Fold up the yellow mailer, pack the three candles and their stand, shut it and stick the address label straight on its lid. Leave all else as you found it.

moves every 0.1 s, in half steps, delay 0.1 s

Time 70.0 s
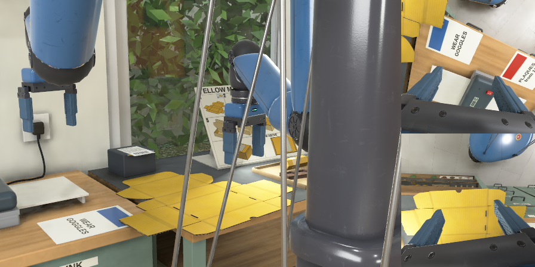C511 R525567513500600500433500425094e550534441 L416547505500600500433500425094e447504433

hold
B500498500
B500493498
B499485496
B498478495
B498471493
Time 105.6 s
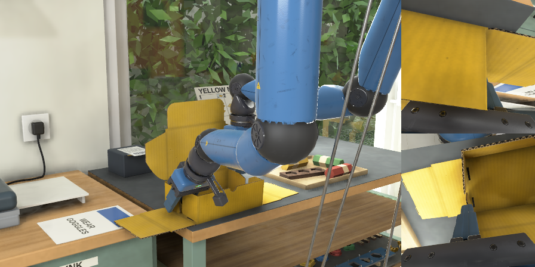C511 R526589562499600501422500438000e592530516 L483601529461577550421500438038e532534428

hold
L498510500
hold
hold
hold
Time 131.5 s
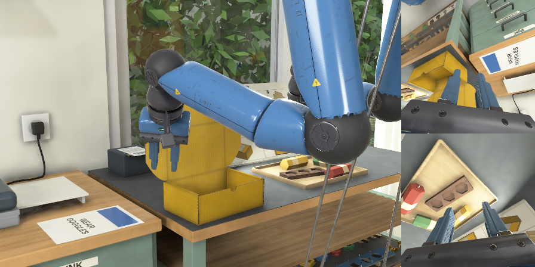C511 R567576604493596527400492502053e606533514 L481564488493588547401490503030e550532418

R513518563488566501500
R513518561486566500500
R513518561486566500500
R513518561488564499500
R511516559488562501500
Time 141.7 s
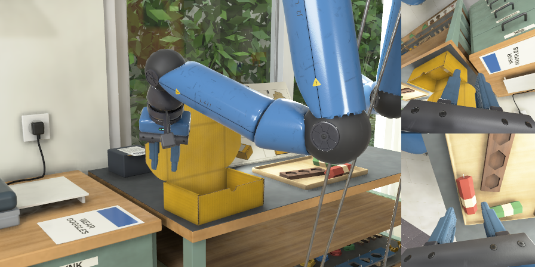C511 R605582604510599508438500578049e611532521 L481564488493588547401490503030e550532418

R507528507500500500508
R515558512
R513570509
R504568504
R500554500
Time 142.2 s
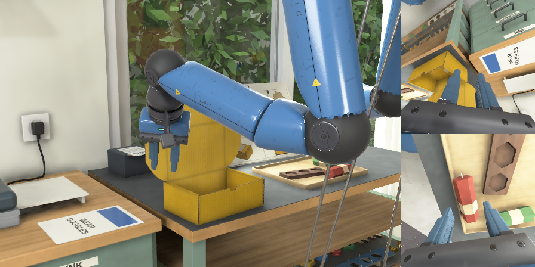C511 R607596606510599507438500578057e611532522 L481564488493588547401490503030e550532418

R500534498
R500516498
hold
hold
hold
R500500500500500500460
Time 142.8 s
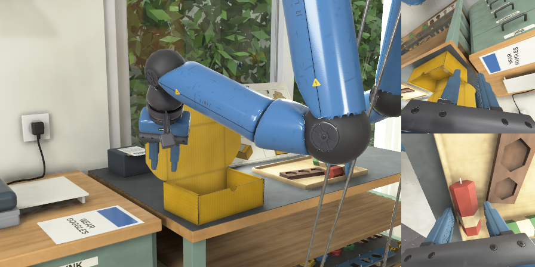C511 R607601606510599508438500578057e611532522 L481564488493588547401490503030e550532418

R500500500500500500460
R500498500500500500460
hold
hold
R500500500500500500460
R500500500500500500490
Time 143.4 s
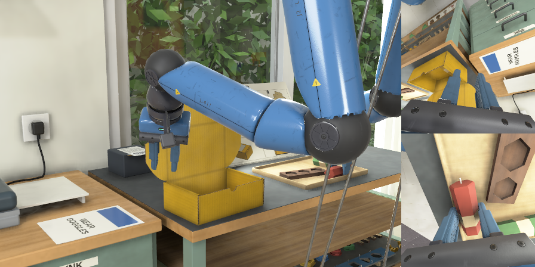C511 R607601606510599508438500578038e611532522 L481564488493588547401490503030e550532418

R500500500500500500490
R500472500500500500490
R498422500
R483398488500492500500
R454408469500478500500
R426436452498466500500
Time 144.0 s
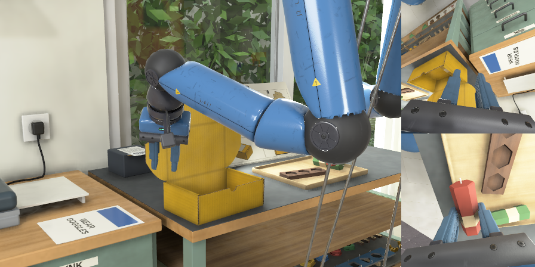C511 R604585604509599509434500575038e610532519 L481564488493588547401490503030e550532418

R407470440498458500500
R396492433500454500500
R394498431500452500500
R396500431498452502500
R396500431498452502500
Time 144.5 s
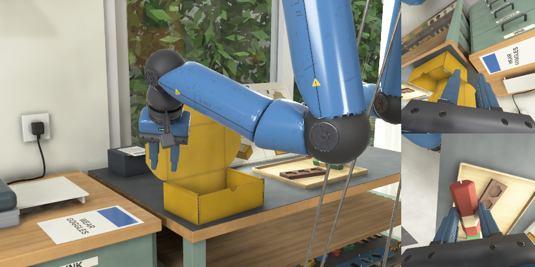C511 R578578587506599512409500542038e609534509 L481564488493588547401490503030e550532418

R396500433498452502500
R396500431498454500500
R394502431498454500500
R394504431498452502500
R394504431500452502500
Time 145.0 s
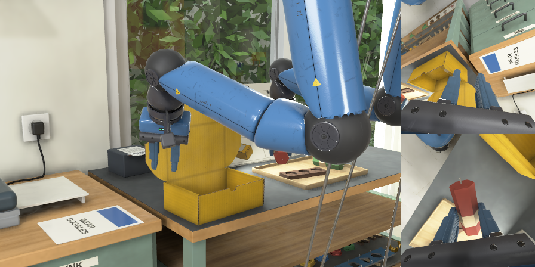C511 R549579569500599512400501499038e605534507 L481564488493588547401490503030e550532418

R396504431500452502500
R396506431498452502500
R394506431498452500500
R394506431500452500500
R393506429500452502500
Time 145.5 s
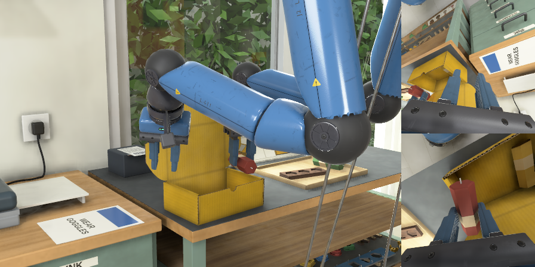C511 R520580550495599511411501455038e593532509 L481564488493588547401490503030e550532418

R417506445498464502500
R461502474498484500500
hold
hold
hold
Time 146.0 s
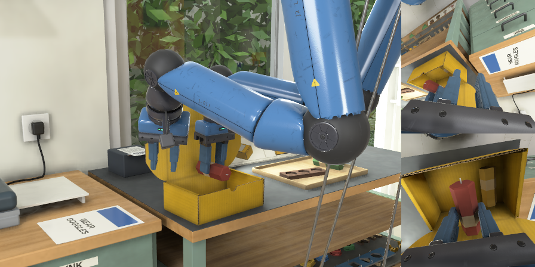C511 R506581541493599509422500438038e586530510 L481564488493588547400491503030e550532418

hold
R500532496500498500500
R499564492
R499574494
R500568498
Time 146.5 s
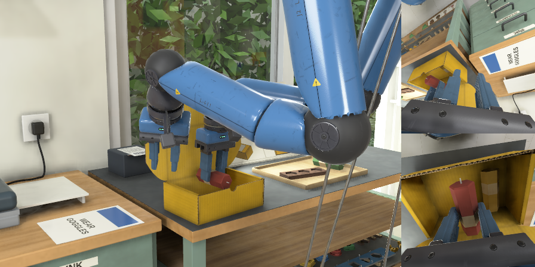C511 R506591541493599509422500437038e586530509 L481564488493588547400491503030e550532418

R502550500
R502532500
R500514500
hold
hold
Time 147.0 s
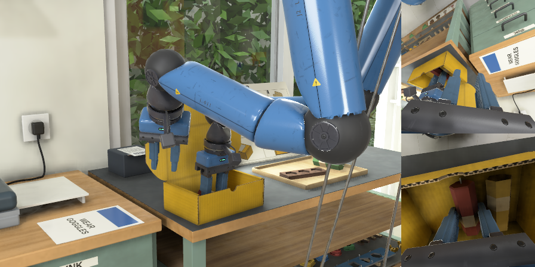C511 R506601541493599509422500437038e586530510 L481564488493588547401490503030e550532418

hold
hold
R502500500500500500514
R500500500500500500511
hold
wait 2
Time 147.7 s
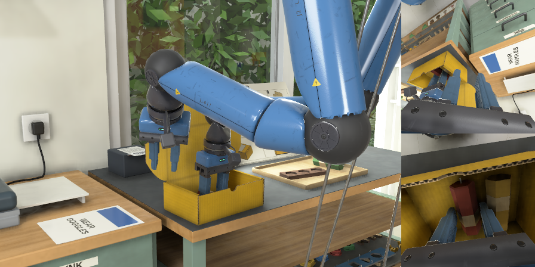C511 R506601541492599509422500437049e585529510 L481564488493588547401490503030e550532418

hold
R502470500
R502416502
R522394514
R554410532500498500500
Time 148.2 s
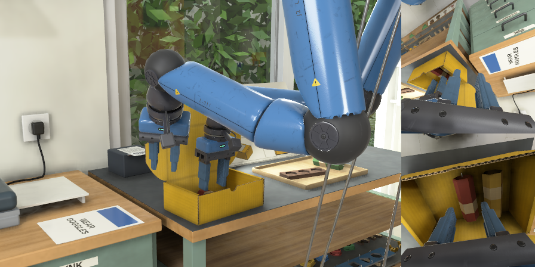C511 R508586542492599509422500437049e588530509 L481564488493588547400491503030e550532418

R580442551
R600474565500498498500
R607496572500498498500
R609502574500498498500
R605502575
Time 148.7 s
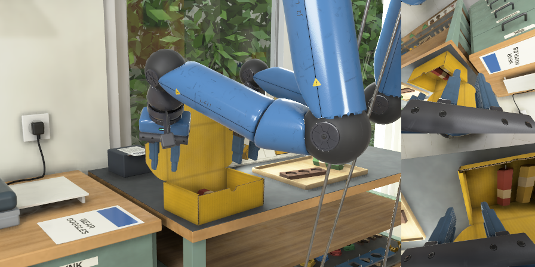C511 R534578559491599508424499435049e603533508 L481564488493588547401491503030e550532418

R601500579502498500500
R598500586502496500500
R595502590
R591502594502498498500
R587500597
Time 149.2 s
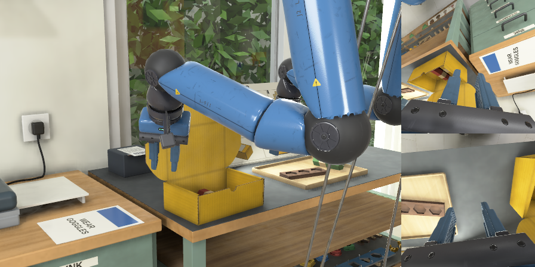C511 R561578583491599509426499433049e607534510 L481564488493588547401491503030e550532418

R587500597500498498500
R587502597
R587500597502498498500
R587500597
R589500597502498498500
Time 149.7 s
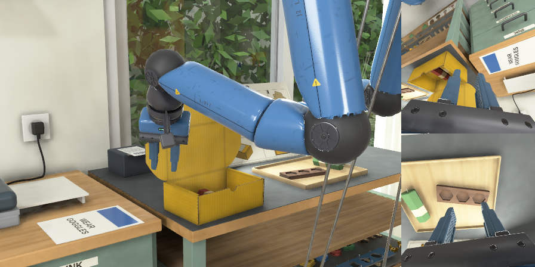C511 R584579609491599508427499432049e607530527 L481564488493588547400491503030e550532418

R589500597
R583512591500498500500
R574532582500498500500
R555532558
R527516525
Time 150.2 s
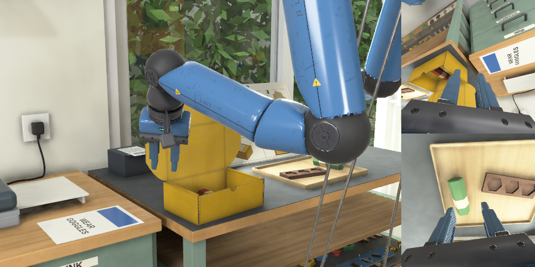C511 R605584631490599508428499430049e612521547 L481564488493588547401490503030e550532418

R506502503502500498500
R500498498
hold
R500514502500500500516
R499540506
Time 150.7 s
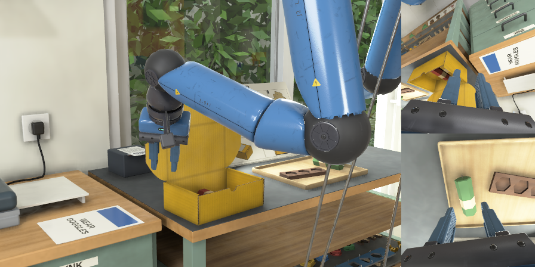C511 R605585632491599508428500430049e612521547 L481564488493588547400491503030e550532418

R499556506
R498558504
R498552500
R500540498
R500522500
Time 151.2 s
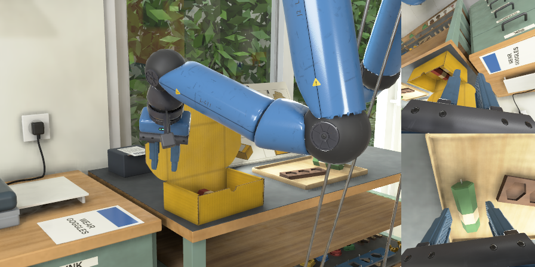C511 R605600633491599508428499430065e612518551 L481564488493588547401490503030e550532418

R500508500
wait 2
R500500500500500500460
R500500498500500500460
R500498500500500500460
hold
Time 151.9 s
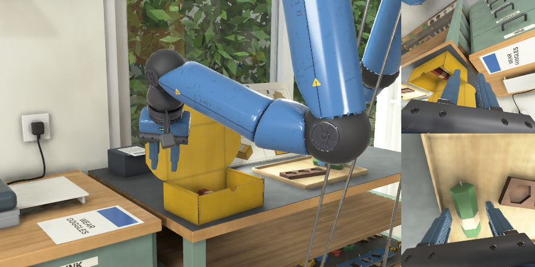C511 R605601633491599508428499430065e612518552 L481564488493588547401490503030e550532418

R500500500500500500460
R502500498500500500460
hold
R500500500
R500472500
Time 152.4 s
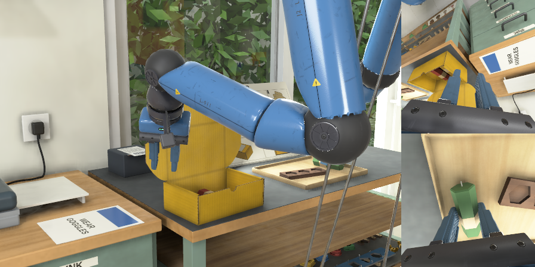C511 R605601633491599508428499430038e612518552 L481564488493588547401490503030e550532418

R498420500
R484396484
R461408454500502500500
R440438428
R424470412
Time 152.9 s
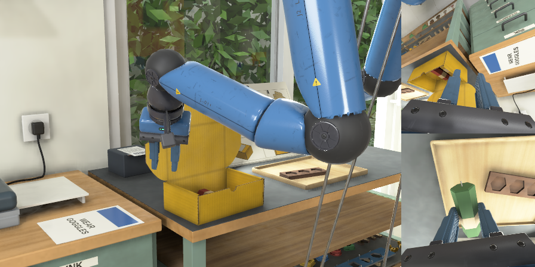C511 R601582628491599509428500431038e611524543 L481564488493588547401490503030e550532418

R417492407498502500500
R417500405
R417500405498502502500
R417500405500504502500
R417500405
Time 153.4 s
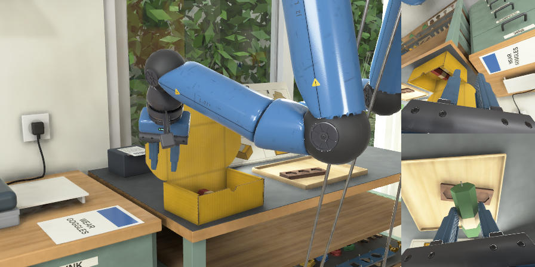C511 R577578601492599509426500433038e607532518 L481564488493588547401490503030e550532418

R417500405498502500500
R415500405
R415500407498502502500
R413502409
R410504412500502500500
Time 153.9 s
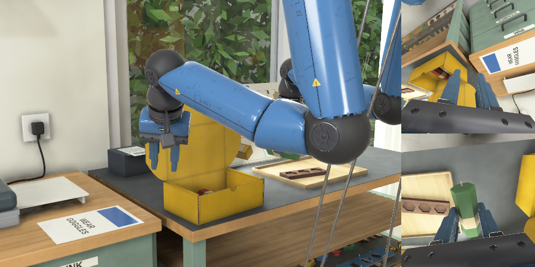C511 R553578575492599509424500435038e607534507 L481564488493588547401490503030e550532418

R404504416500502500500
R399506423498502502500
R395510427498502502500
R393510429498502502500
R417508445
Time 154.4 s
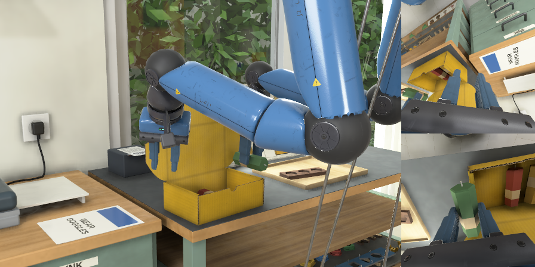C511 R526581553492599510423500436038e598533508 L481564488493588547401490503030e550532418

R461502474
hold
hold
R502500500
hold
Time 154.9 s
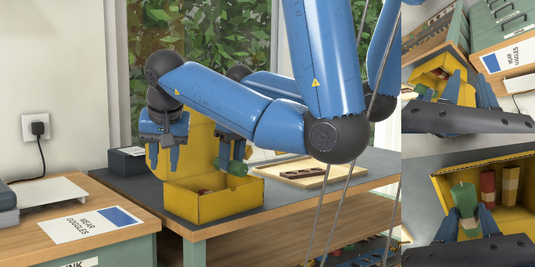C511 R519581548491599509423499436038e595532509 L481564488493588547401490503030e550532418

hold
R498500498
R498500498
hold
hold
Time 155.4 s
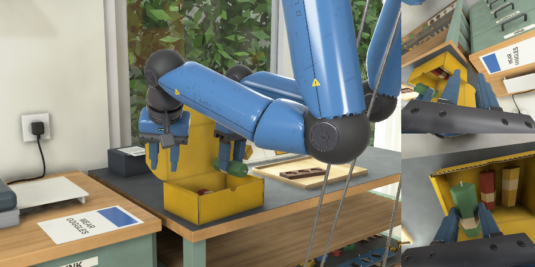C511 R518581548492599509423499436038e595532509 L481564488493588547400491503030e550532418

R502530500500502500500
R502562500
R502574500
R500570500
R500552500
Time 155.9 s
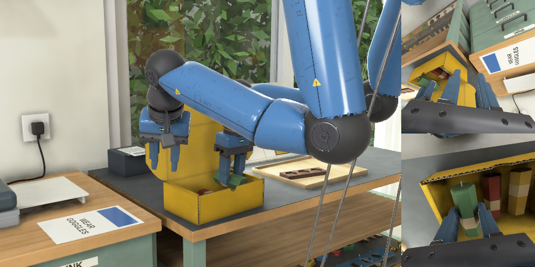C511 R519595548492599509422500437038e595532509 L481564488493588547401490503030e550532418

R500530500
R502514500
hold
hold
hold
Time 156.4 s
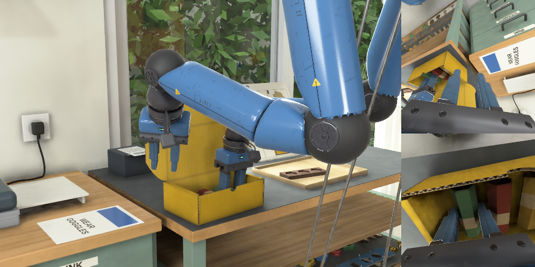C511 R519601548492599509422499437038e595532509 L481564488493588547400491503030e550532418

hold
hold
R500498500
hold
hold
R500498500500500500514
R500498500500500500511
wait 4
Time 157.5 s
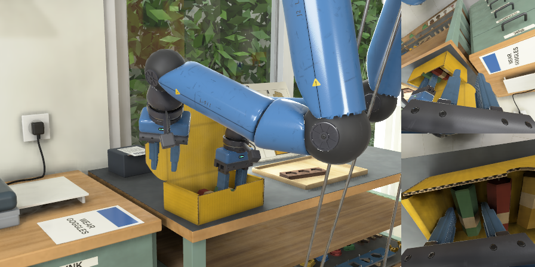C511 R518601548492599509422499437049e595532509 L481564488493588547401490503030e550532418

R500470500
R498414498
R508382503500494498500
R528384515500484498500
R554422534500472496500
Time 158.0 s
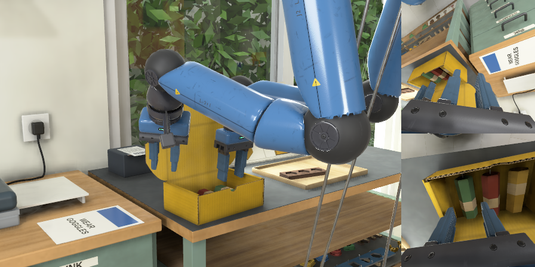C511 R520582549492599509425500434049e597532508 L481564488493588547400491503030e550532418

R585474557499456494500
R605508571499446494500
R609518576499444494500
R604514583499444494500
R595510592499444492500
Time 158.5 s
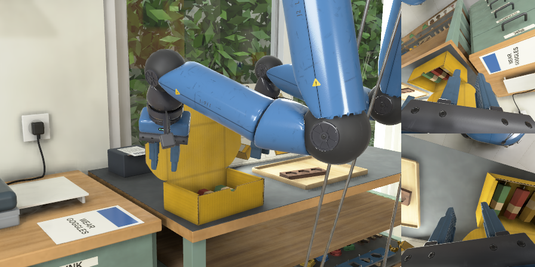C511 R545577566492600504461501408049e605534509 L481564488493588547401490503030e550532418

R588506599499444492500
R584502603501446494500
R584500605501446494500
R584500605499446494500
R580512600499448494500
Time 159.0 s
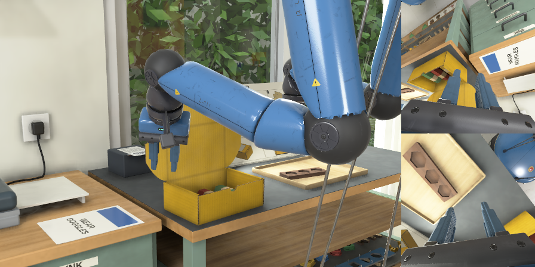C511 R569578594496600500513501401049e604531523 L481564488493588547400491503030e550532418

R572532588501454494500
R551534563502468496500
R523516530502484498500
R505502508
hold
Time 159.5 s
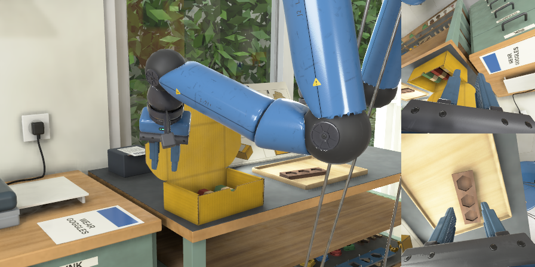C511 R582584610499600499542500409049e604528533 L481564488493588547401490503030e550532418

hold
hold
R490530497500500500527
R481560494
R485572494
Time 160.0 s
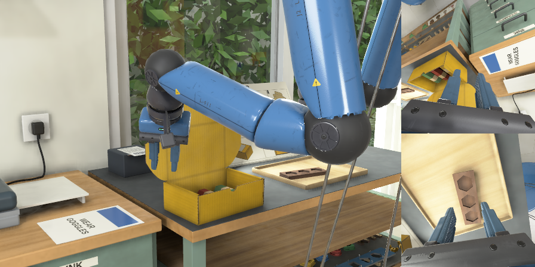C511 R581589609500600499542500409049e604528533 L481564488493588547401490503030e550532418

R494570497
R500554500
R500534500
R500516500
hold
